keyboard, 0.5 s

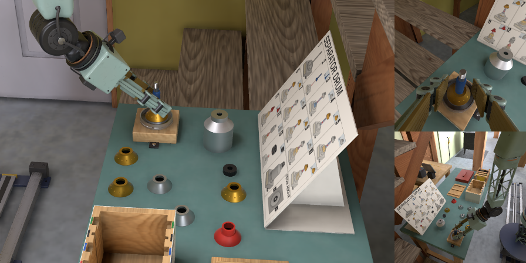R -75 880 1307, 61 72 32, 46 0 -89, 56. Camera 971, 2 60 80, 100 -3 0

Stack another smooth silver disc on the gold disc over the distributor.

> a24 r40 s39 e2
